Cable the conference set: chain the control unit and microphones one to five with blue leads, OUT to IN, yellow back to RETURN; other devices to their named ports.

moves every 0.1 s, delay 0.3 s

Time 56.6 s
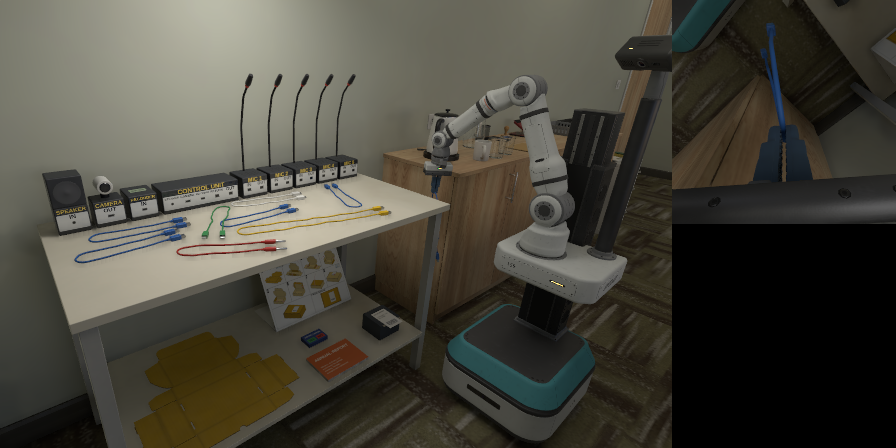C523 R611629664500600507400500497004e661517602

R500479500e500479500
R500479500e500479500
R500479500e500479500
R500479500e500479500
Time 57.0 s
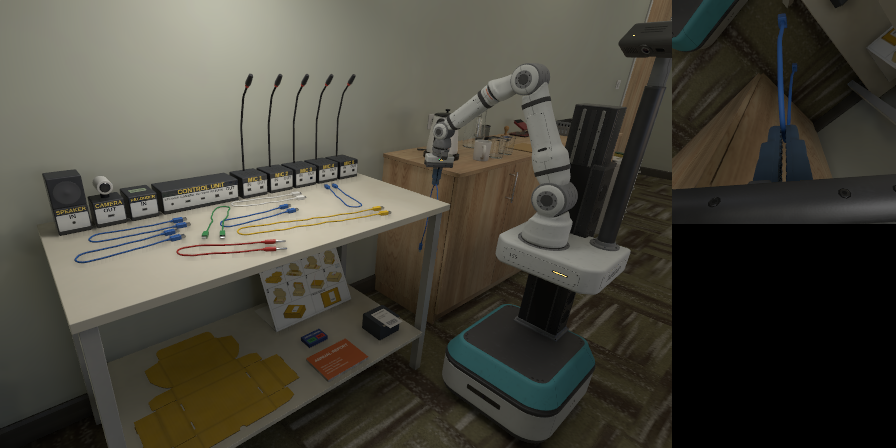C523 R611620664500600507400500497004e661508602

R500481500e499480501
R500484500e498481502
R500488500e498484502
R500491499e499489501
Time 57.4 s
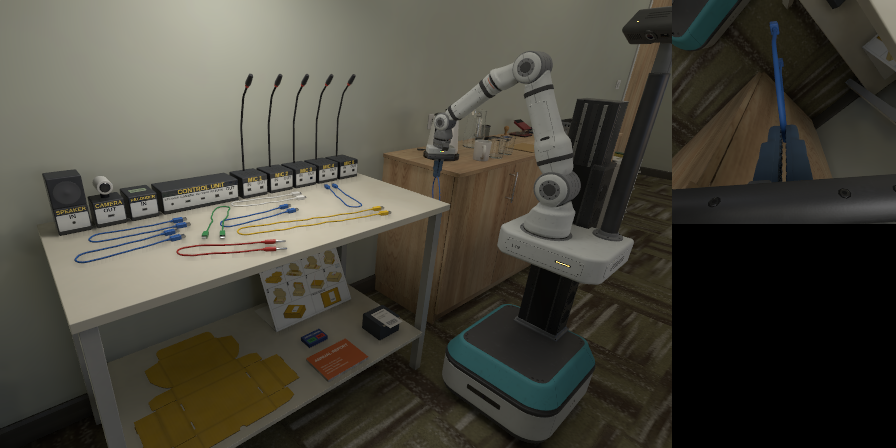C523 R611611664500600507400500497004e661499602

R500494499e500494500
hold
hold
hold
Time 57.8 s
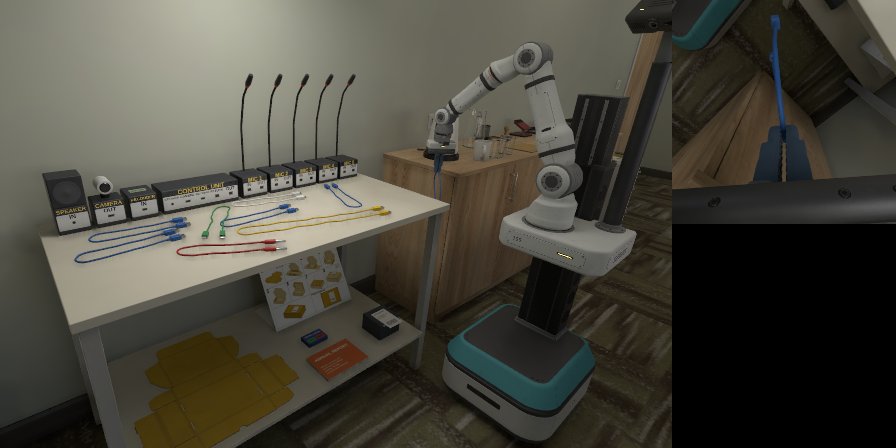C523 R611608664500600507400500497004e660494603

hold
R499486500500503500500
R498472500500506500500
R497458499500509500500
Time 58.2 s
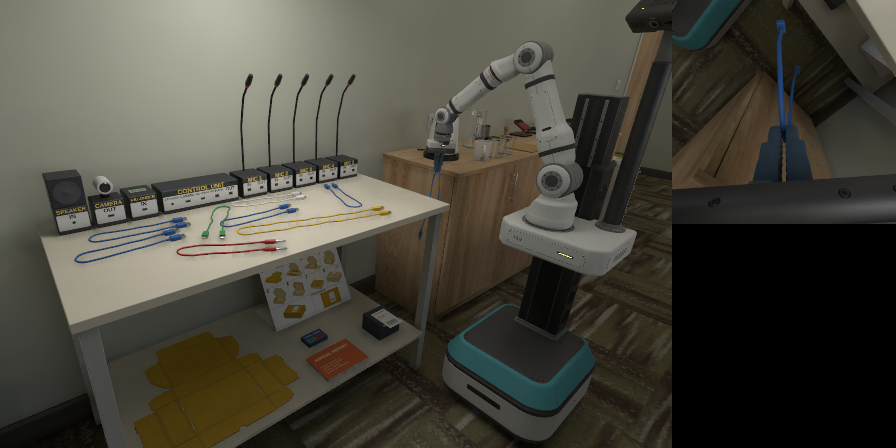C523 R611607664500600507400500497004e660494603

R496450499500511500500
R496445498500512500500
R496445498500512500500
R496445499501513500500
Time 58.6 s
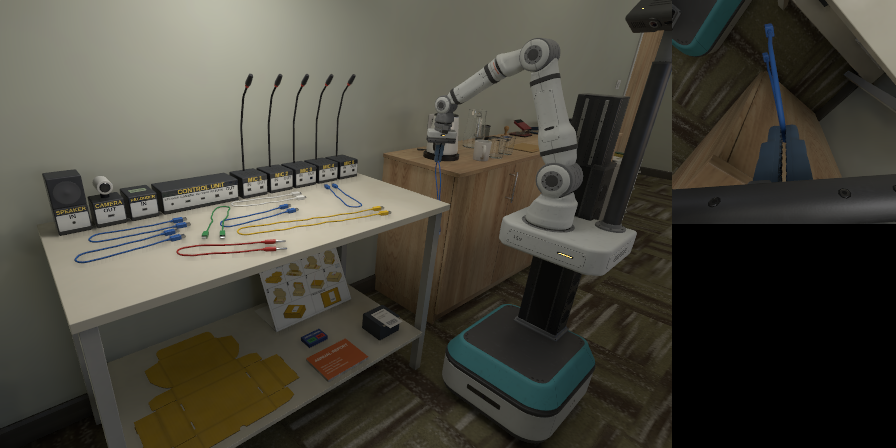C523 R610591664501600508400500509004e665491597

R496445499501513500500
R497445499500512500500
R497445499500512500500
R496445499500512499500
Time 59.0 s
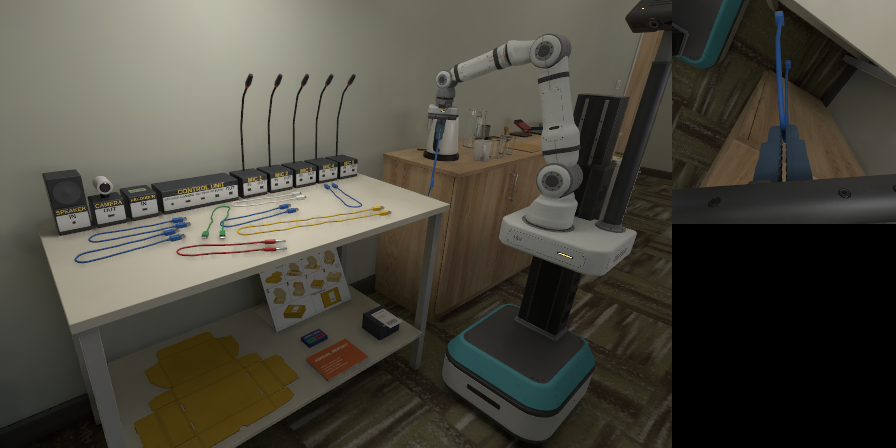C523 R608567663502600509404500528004e669489592

R496446499500512499500
R496448499500512500500
R496450499500511500500
R497460499501509500500
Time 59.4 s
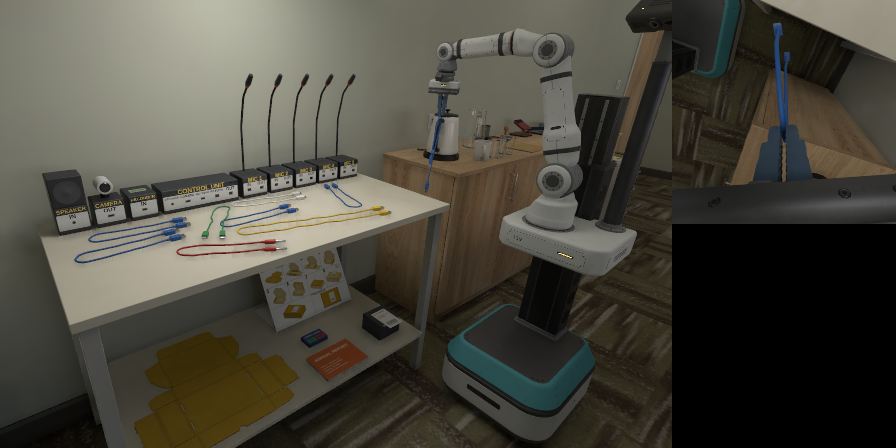C523 R606541663505600508412500547004e669488591

R498473500500507500500
R499486500
hold
hold
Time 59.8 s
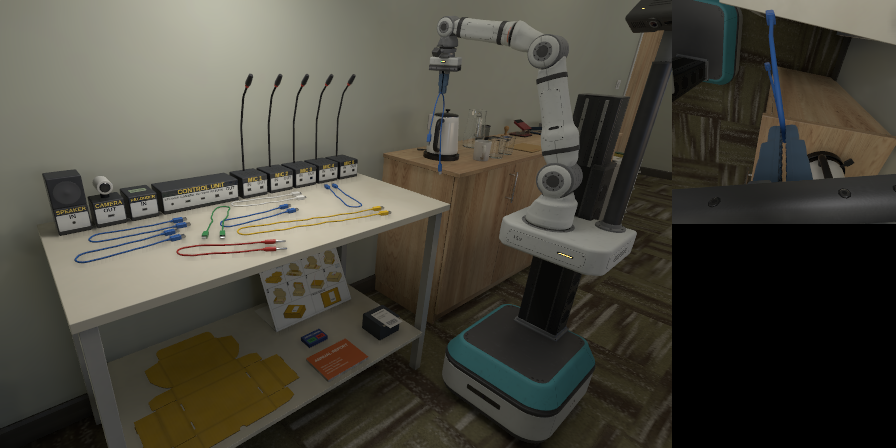C523 R605525662505600508418500558004e666490593

hold
R500500500
hold
hold
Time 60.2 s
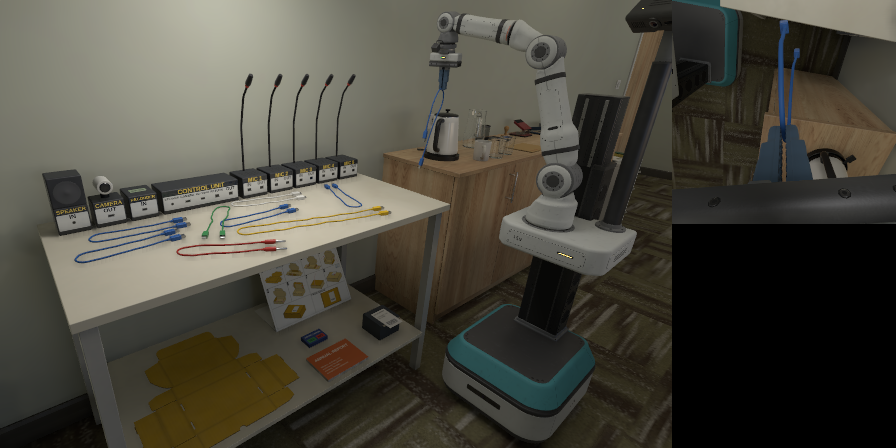C523 R605525662505600508418500558004e666490594

hold
hold
hold
hold
